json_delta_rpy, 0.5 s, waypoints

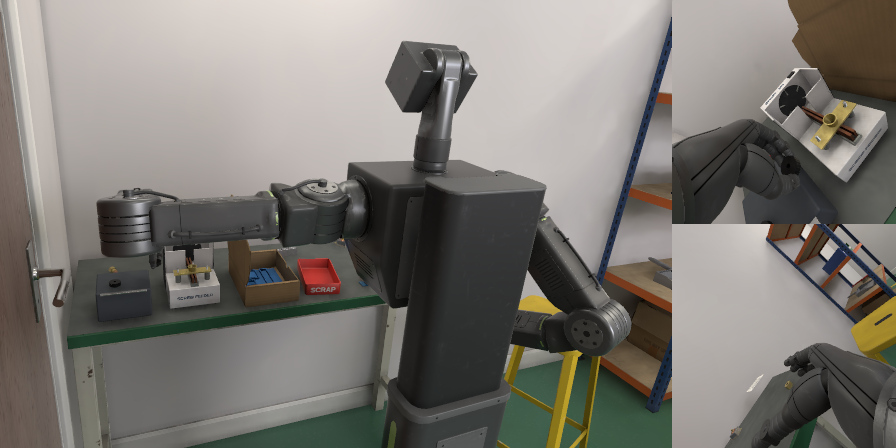R 288 -261 90, 96 28 6, 28 -96 4, 81, tips 13 -10 103, 18 89 104, 3 90 105, -11 90 102, -24 88 86. L 464 463 128, 0 -1 -100, -97 23 0, 17, tips 12 -24 104, 21 -54 105, 5 -53 105, -8 -36 47, -18 -35 43. Base. Camera -693 540 653, 85 -41 -34, -40 -91 8

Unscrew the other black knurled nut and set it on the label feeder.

{"right": {"position": {"x": 0.1, "y": 0.0, "z": 0.0}, "rotation": {"roll": 0.0, "pitch": -0.1, "yaw": 0.0}, "index": {"index_x": 0.0, "index_y": -0.1, "index_z": 0.0}, "ring": {"ring_x": 0.0, "ring_y": -0.1, "ring_z": 0.0}}, "left": {"position": {"x": -6.0, "y": 42.5, "z": -37.9}, "rotation": {"roll": 0.6, "pitch": 0.0, "yaw": 5.2}, "grip": 0.02, "thumb": {"thumb_x": 3.2, "thumb_y": -11.6, "thumb_z": -3.2}, "index": {"index_x": -2.1, "index_y": 9.7, "index_z": -2.8}, "middle": {"middle_x": 0.1, "middle_y": 2.2, "middle_z": -1.3}, "ring": {"ring_x": -0.3, "ring_y": 0.2, "ring_z": 0.2}, "little": {"little_x": 0.3, "little_y": 0.0, "little_z": 0.0}}}
